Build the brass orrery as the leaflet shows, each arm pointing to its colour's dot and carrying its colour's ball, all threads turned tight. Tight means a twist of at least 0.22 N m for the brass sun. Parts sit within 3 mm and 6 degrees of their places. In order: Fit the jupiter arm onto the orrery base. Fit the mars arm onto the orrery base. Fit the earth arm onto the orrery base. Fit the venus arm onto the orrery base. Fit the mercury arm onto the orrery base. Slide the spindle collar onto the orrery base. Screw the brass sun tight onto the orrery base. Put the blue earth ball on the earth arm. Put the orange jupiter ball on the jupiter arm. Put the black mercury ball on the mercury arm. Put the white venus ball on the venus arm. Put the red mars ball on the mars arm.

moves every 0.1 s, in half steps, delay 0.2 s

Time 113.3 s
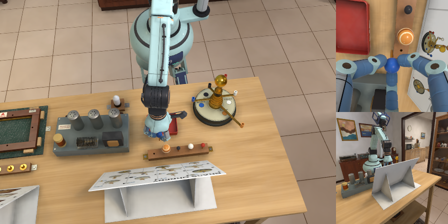C558 R496746379500600499468499405018t500483646i515509646m485508646e498642453

R560468581503478500500
R560470581503478500500
R562474583501478498500
R564476584501480498500
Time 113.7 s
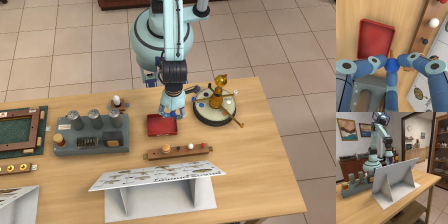C558 R511737400499600500487499401018t500483646i515509646m485508646e504627473

R564482587503478500500
R559492580503480500500
R552508570501482498500
R540524552501488498500
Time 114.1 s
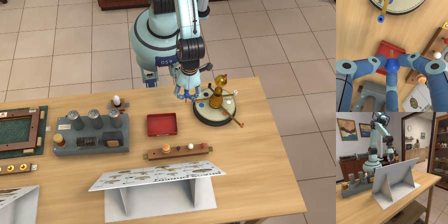C558 R524733418500600499503499400018t500483646i515509646m485508646e507620487

R523528529503494500500
R510528510
R502518501
R498506499
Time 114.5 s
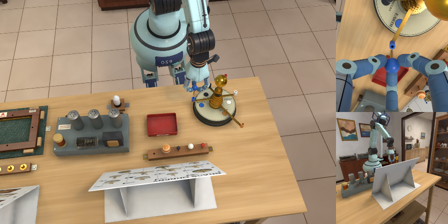C558 R530738426500600500509500400018t500483646i515509646m485508646e508619489

hold
R500500500
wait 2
Ri486491492
hold
